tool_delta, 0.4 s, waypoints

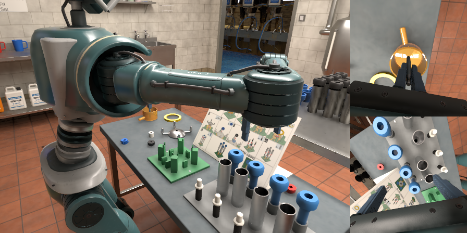R 267 337 645, 1 100 2, -93 2 -35, 110. L -154 527 1360, 0 100 1, -40 -1 92, 11. Base. Camera 601, 0 40 92, 100 -1 0

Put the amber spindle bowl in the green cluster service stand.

R500500500 L501481471500500502489 B500500500
